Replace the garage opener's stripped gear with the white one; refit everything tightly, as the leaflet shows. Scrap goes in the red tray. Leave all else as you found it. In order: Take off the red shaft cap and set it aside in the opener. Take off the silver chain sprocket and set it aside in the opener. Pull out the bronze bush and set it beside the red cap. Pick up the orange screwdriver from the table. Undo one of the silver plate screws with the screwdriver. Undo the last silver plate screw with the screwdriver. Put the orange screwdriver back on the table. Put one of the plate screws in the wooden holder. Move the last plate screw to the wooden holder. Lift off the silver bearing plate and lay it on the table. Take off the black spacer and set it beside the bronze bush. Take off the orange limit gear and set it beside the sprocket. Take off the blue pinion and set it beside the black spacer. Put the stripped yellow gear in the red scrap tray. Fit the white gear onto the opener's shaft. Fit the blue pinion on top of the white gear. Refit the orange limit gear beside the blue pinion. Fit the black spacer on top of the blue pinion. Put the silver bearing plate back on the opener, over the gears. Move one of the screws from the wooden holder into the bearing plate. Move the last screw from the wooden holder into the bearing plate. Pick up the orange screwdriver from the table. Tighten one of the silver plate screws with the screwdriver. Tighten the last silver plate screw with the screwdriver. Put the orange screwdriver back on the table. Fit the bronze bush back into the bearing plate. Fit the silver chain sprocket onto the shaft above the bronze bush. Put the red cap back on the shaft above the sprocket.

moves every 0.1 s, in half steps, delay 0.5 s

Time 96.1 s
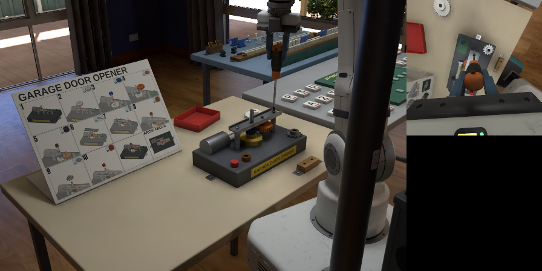C526 R545590558500600500595500468031e565509469

R488476480500522500500
R477480460500548500500
R462490436500574500500
R450500417499594502500
R444508407499604502500
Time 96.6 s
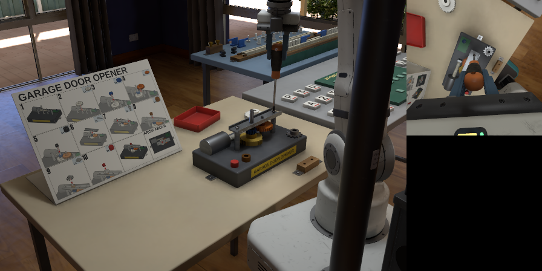C526 R545589558500600500595500469031e565509469

R444512407499606502500
R440516410499608502500
R437518412497608501500
R432520417496606503500
R430522420498606503500
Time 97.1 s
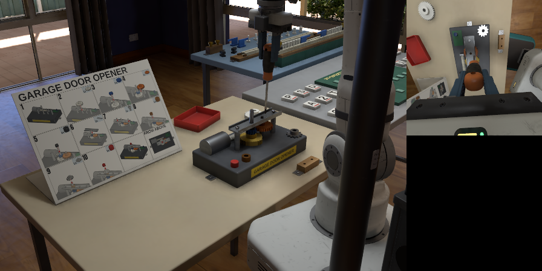C526 R535587540500600501553500415031e567507455

R426522423499608502500
R424524423497608501500
R423526425496606503500
R423526425498606503500
R424524423499608502500
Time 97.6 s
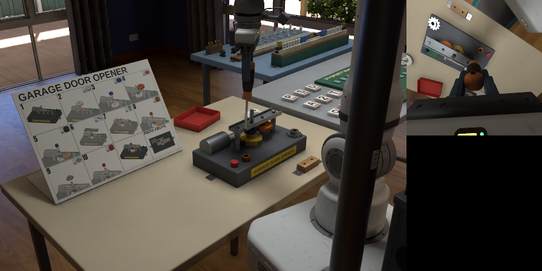C526 R517592517500600501459501409031e571507446

R424524423497608501500
R426524423497606501500
R428522419497606501500
R430522416498608503500
R433526419498606503500
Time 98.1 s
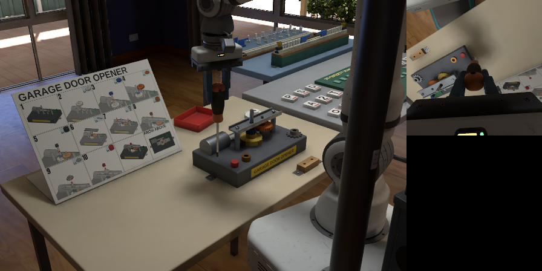C526 R497599497501600501401501484031e569507448

R446536436497592501500
R462544456497572501500
R480556478499542502500
R492560493
R497540501500502500500
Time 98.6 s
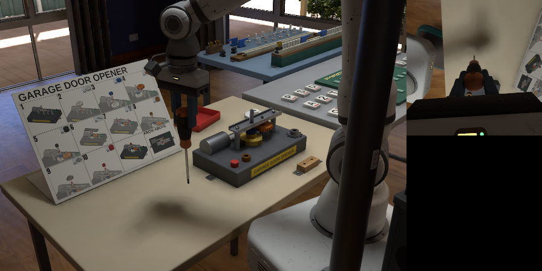C526 R479605476500600500432500573031e560507450

hold
hold
R500498500
R500502500500500500508
R500508500
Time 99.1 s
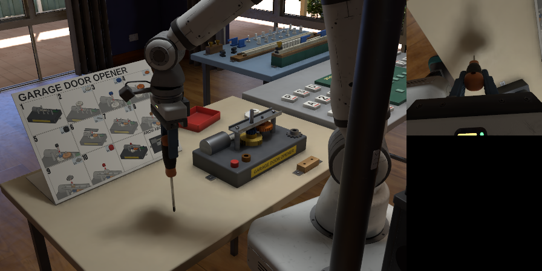C526 R474618470500600500461500592031e550509452

R498514499
R491512495
R484506491500500500508
R475508488
R465510485
